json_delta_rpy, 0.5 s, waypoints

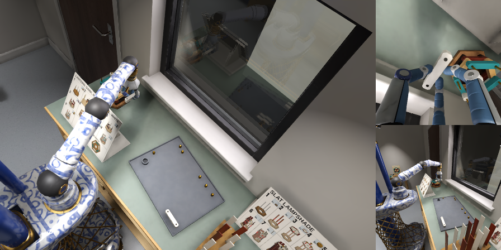R 643 250 186, 0 1 -100, -3 100 1, 23, tips 0 -21 147, 15 11 145, -14 11 145. Base. Camera 57 -541 1423, 47 30 -83, 70 -69 15

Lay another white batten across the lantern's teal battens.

{"arm": {"position": {"x": 0.1, "y": -1.2, "z": 0.0}, "grip": 0.05, "thumb": {"thumb_x": 0.0, "thumb_y": 6.8, "thumb_z": -2.1}, "index": {"index_x": -1.6, "index_y": -3.3, "index_z": -1.0}, "middle": {"middle_x": 1.1, "middle_y": -3.7, "middle_z": -1.0}}, "base": {"forward": 0.2, "left": 27.6, "turn_left": 0.0}}
